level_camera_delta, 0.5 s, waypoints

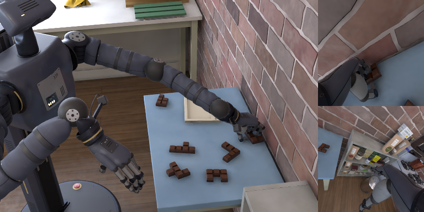R -132 751 704, 0 100 0, 90 0 -43, 96, tips 15 -12 123, 21 106 124, 4 106 125, -13 107 122, -28 104 102. L 325 1021 1139, 18 98 5, -94 19 -29, 16, tips 17 -25 106, 17 -69 107, 6 -44 74, -10 -40 66, -22 -39 60. Camera 1022, -3 60 80, 100 4 0

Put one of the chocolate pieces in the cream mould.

R500500500 L500500500500500500494t500496500i500506499m500500499r500499500l500500499
